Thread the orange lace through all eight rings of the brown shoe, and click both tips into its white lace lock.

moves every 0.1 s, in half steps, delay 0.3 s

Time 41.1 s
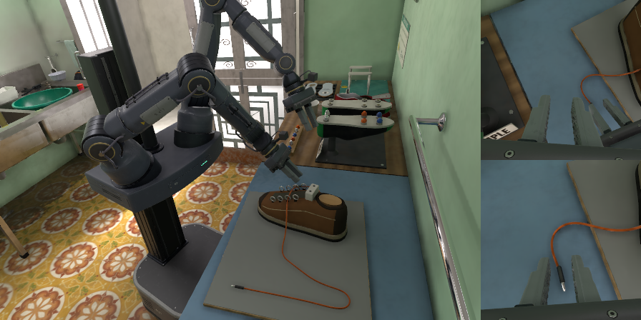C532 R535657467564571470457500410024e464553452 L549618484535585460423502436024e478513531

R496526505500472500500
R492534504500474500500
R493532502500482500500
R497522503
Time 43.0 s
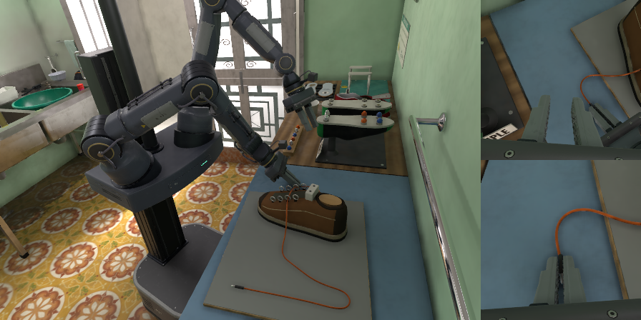C532 R534665468568571481473500404005e466557449 L549618484535585460423502436024e478513531

R500444477487472500500 L498506471492538486500
R501456468485466501500 L497508469492538486500
R501466468485464501500 L496508471492538486500
R501472468485464501500e480474467 L495510473492538486500
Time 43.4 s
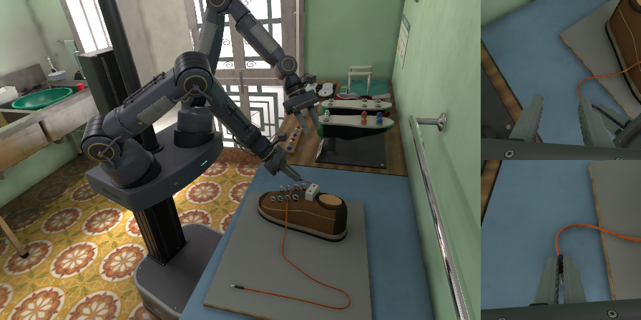C532 R535655467569570484480497402005e461548445 L549619480532581451412505452046e484516537

R500472470484462498500 L497508473492538486500
R500472470484464498500 L495508473492538486500
R500472470485464501500 L493508472490538486500
R500472470485464501500 L495510473490538486500e537532514
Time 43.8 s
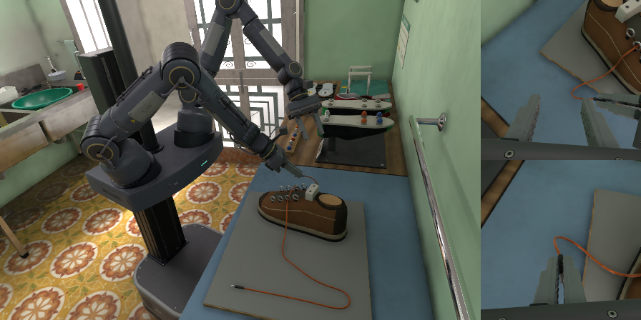C532 R535648460572569495506486401005e456542437 L549621474524575439403512477046e492520540

R499472470485462501500 L495510474493538485500e539532510
R499472470485464501500 L495508474493536485500e535530503
R499470468485464501500 L493508474492538486500
R499472470485464499500 L495510474492538486500
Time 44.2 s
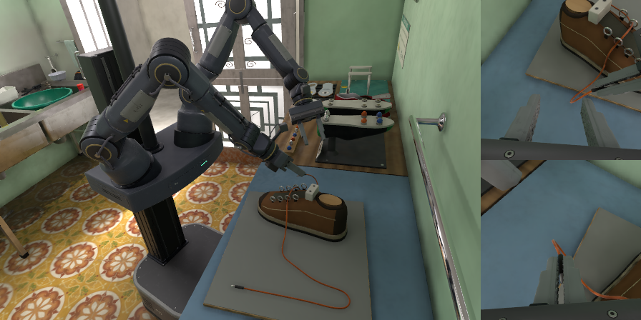C532 R536643454572569505531475408005e452538429 L549624468513569429402521502046e499526542

R499472470485462499500 L493510474492538486500
R499474470485464501500 L492512471492536486500
R499472470485464501500 L490512469492536486500
R499470470485464501500 L486516458492536486500
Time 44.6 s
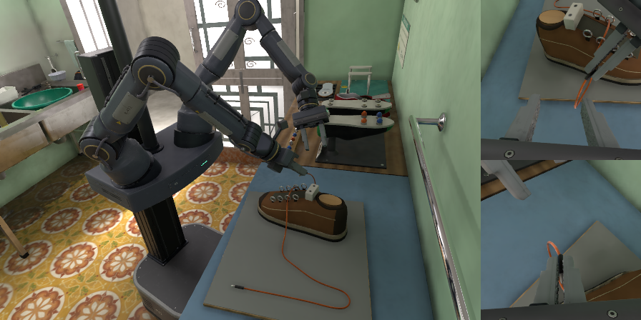C532 R536637448569570516554465423005e446536419 L548626463500565424409531527046e506532542

R498474471487466500500 L479518449493530489500
R497482480490478498500 L471518440496520494500
L471516442499508497500
L478510462
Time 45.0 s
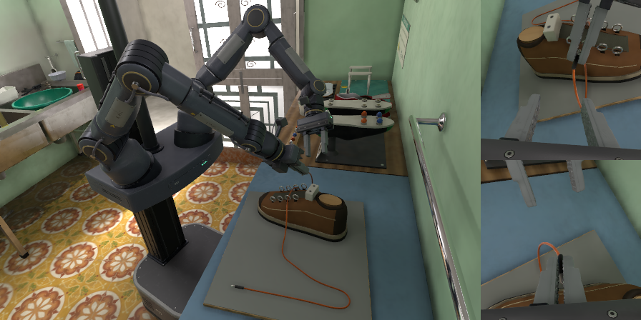C532 R536632442563573525571458443005e442536412 L546629456486561422421541546046e513539538

hold
hold
hold
L498498499
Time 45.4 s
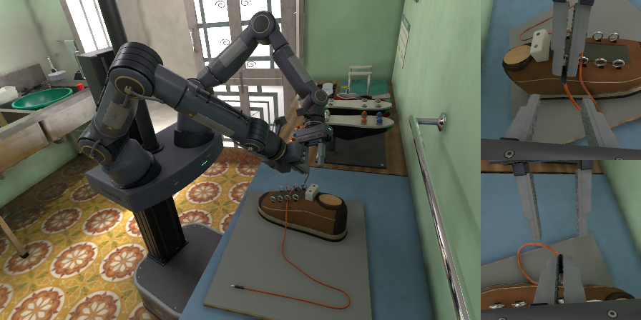C532 R536630440562574527574456449005e441536410 L542632446483561423425543551046e515541534

hold
hold
hold
hold
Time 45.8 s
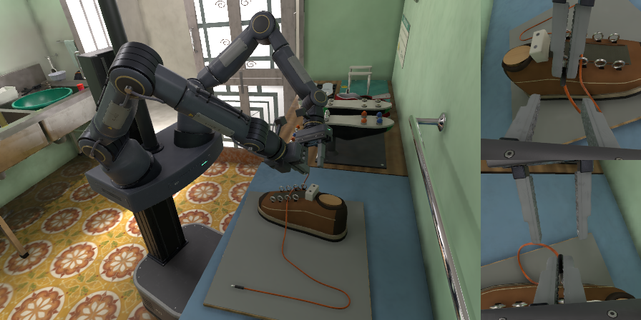C532 R536630440562574527574456449005e441536410 L542632446483561422425543550046e515541534

hold
hold
hold
hold
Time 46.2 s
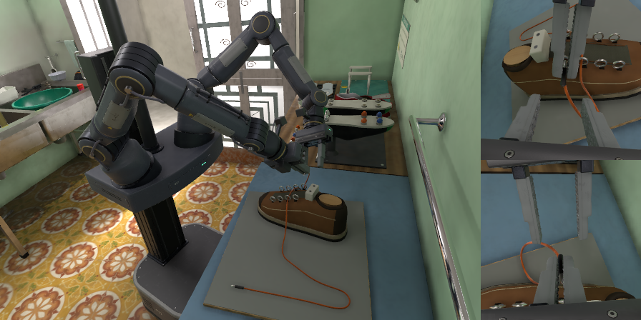C532 R536630440562574527574456449005e441536410 L542632446483561422425543550046e515541534

hold
L491500490
L484502481498500499500
L479502475
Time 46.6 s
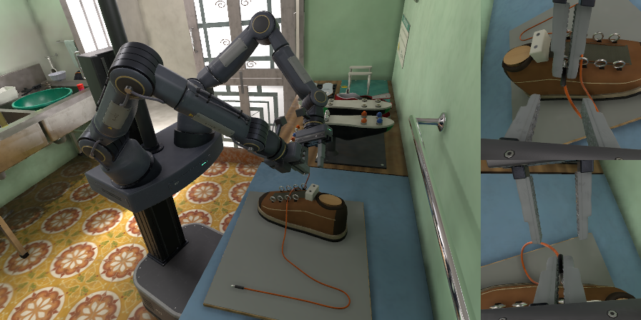C532 R536630440562574527574456449005e441536410 L542632446483561422425543550046e515541534

L482502478
L487500484
hold
L497498497
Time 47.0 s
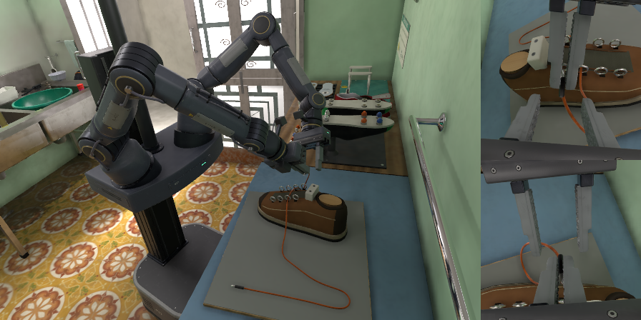C532 R536630440562574527574456449005e441536410 L539633442483560422425544550046e515542532

L496498499500502500460
L496498499500502500460
L497498501501500498460
L497498501501500498460
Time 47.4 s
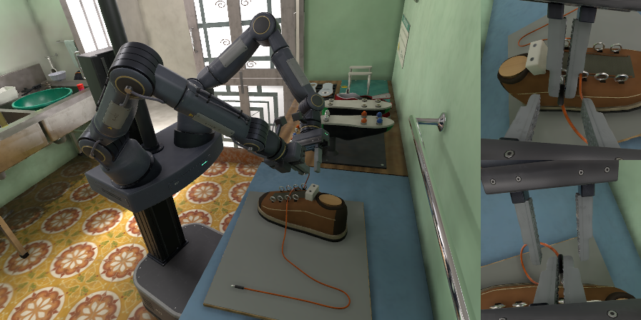C532 R536630440562574527574456449005e441536410 L538633441483560422425544550046e515542532

L498498499500500500500
L498498499
hold
hold
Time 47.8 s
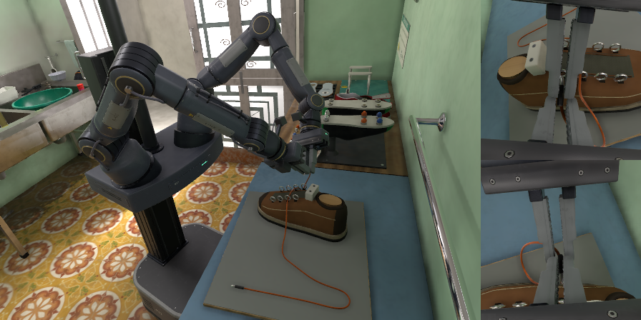C532 R536630440562574527574456449005e441536411 L538633441483560422426544551006e515542532

R498498499500500500510
R498498499500500500509
hold
hold
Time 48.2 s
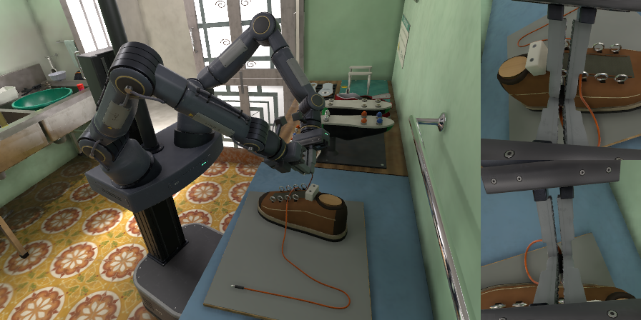C532 R536630440562574527575457449005e441536411 L538633441483560422425544550005e515542532

R495500496497500501500 L498500499
R484500481491504507500 L500508494497502503500
R472498462482510513500 L500516487492504504500
R467496451477514515500 L501520485490504505500
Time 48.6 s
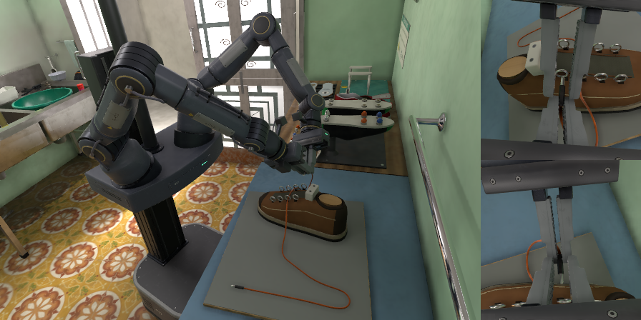C532 R536630440561574527575457450014e441536411 L538633441482560422425543551005e515542532

R466500449475514516500 L501520485489504507500
R480512456481510512500 L501520485491504507500
R493526467488506508500 L501520485492504505500
R499524480 L500512489
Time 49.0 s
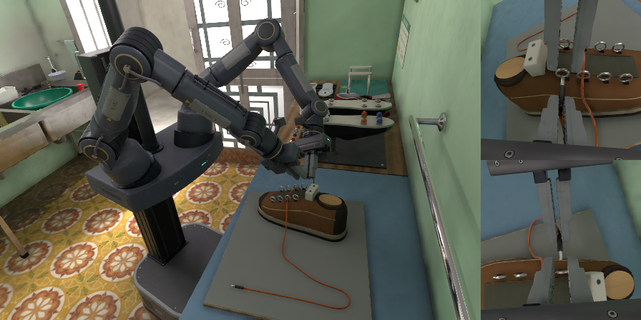C532 R530630431555583511575457450014e440528424 L539637438478555419425544550005e520549531

hold
L496496499500500500500
L497498501
hold
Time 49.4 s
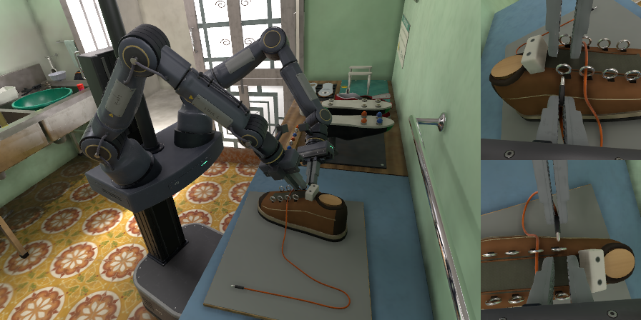C532 R530634426552585505575457450014e443530427 L539640436475551418425544550005e523554530

hold
hold
R500500500 L489494489499502502500
R502504501 L482492480497502501500
R502506501 L477490476
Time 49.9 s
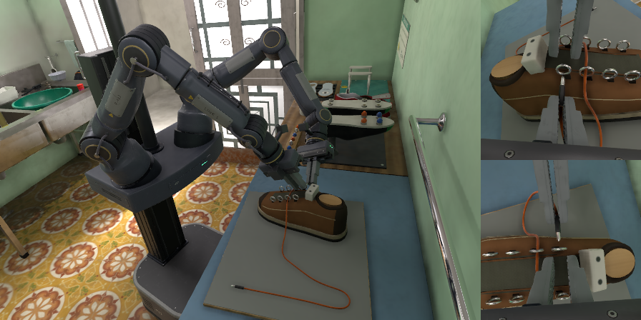C532 R530634427552585505575457450014e443529427 L539640436475551418425543550005e523554530

R501506503 L480490480
R501504503 L484490485
R502504501 L489494489
R500504500
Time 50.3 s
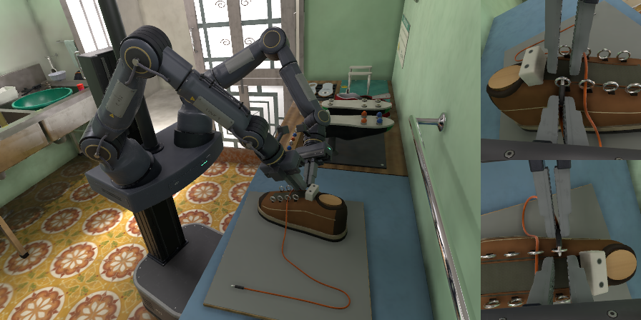C532 R530636427552585505575457450014e444530427 L536639432474550417425543550005e522554529

hold
hold
R498498499498502499486
hold
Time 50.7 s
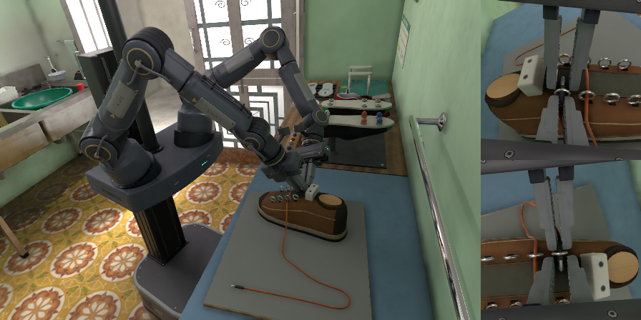C532 R531637427552585505575457450014e444531427 L535638431474550417425543550005e522553528

R497498501500500500500
hold
hold
hold
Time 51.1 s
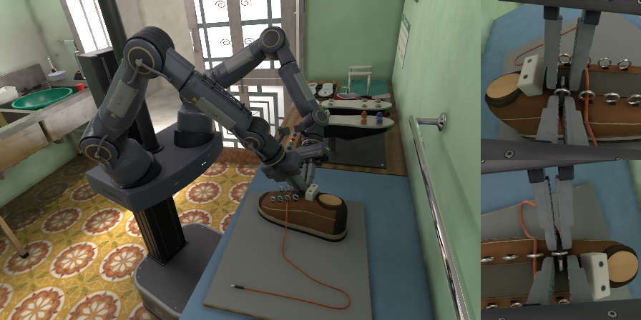C532 R531637427552585504575457450006e445531428 L535638431474550417425543550005e522554528

L498498499500500500510
L498498499500500500509
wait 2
R496498499 L496496500
R491494490 L492486504
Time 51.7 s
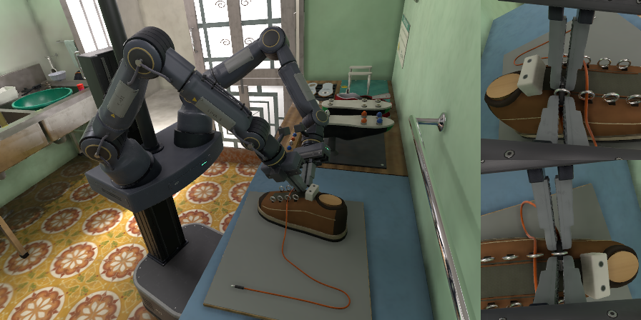C532 R531637427552585505575457450005e445531428 L535638431474550417425543550015e522553528

R483492483 L486472508
R476490478 L484464509
R476490478503500499500 L483466506503500499500
R484490485511494493500 L483480494511494493500
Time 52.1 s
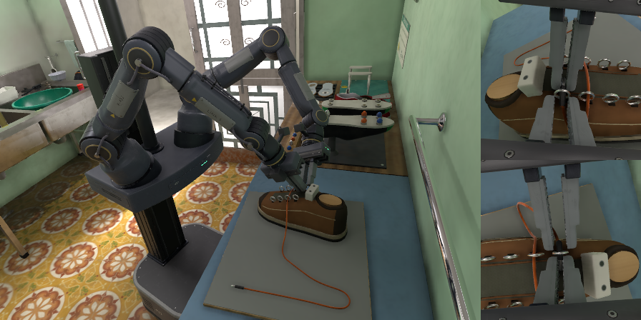C532 R530636426552585505575457450005e443530426 L534636431474550417425543550014e521551529

R488490493520488486500 L483496483523488485500
R489490496526486482500 L481502476529484481500
R491486496526486482500 L483502477527484480500
R494486500518488487500 L489500483518490487500
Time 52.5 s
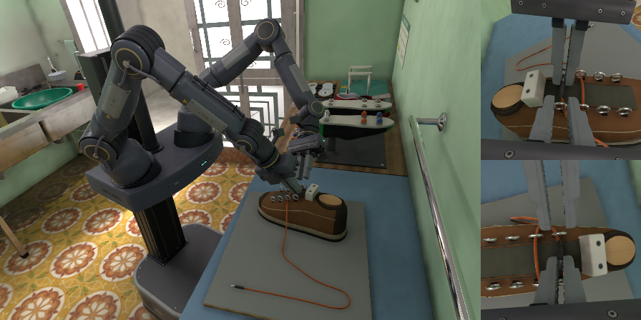C532 R527635423554583510575457450005e438531414 L531631432478555419425543550014e516543527

R496488500512492492500 L493500489509494493500
L497500497
hold
hold
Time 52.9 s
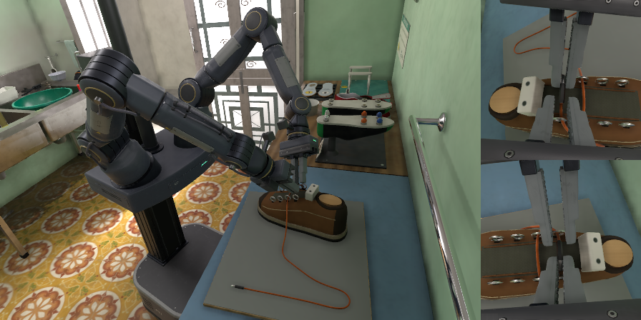C532 R525632422561574527575457450005e430538396 L528632427491569428425543550014e510536520

L497498501500500500486
hold
hold
hold
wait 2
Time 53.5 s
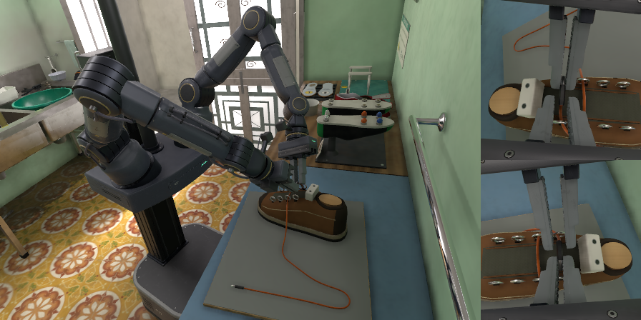C532 R525632422561573529575457450005e429538396 L528632427492569428425543550014e510536519

R497498501500500500510
R497498501500500500509
hold
hold
R496500499501498498500 L498498499503500499500
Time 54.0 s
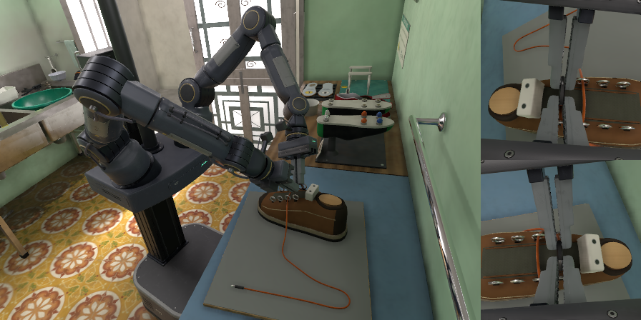C532 R525632422562573529575457450005e429538396 L528632427492569428425543550005e510536519

R491502490512494492500 L500502500511496493500
R485504477523488485500 L500506500519490488500
R478502466529484481500 L501508498523486483500
R480502467529482479500e433620400 L503506499526484482500
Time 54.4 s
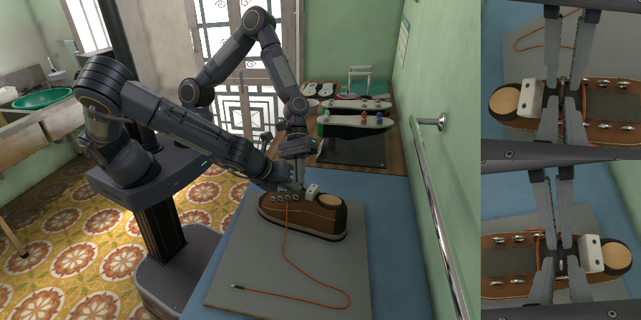C532 R525632422562573530575457450014e428541392 L528632427493570429425543550005e508534517

R492514476524486481500 L504506501525486484500
R503528482518490487500 L503504503523486485500
R505522491 L503502503515492489500
R503508499503498497500
